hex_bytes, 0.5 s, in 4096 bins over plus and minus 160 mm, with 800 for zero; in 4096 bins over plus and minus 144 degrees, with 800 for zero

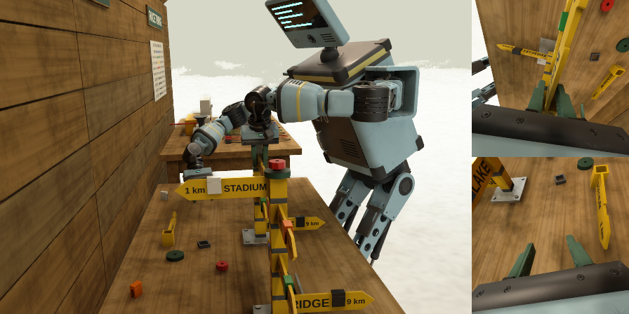R -147 533 1575, 23 69 -69, -95 0 -31, 58. L 62 335 1310, -1 97 24, -100 0 -4, 21. Base. Camera 610, -1 23 97, 100 4 0

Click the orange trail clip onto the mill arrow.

7B97B77AA8008008007988107FE6D1800800800C76800800800
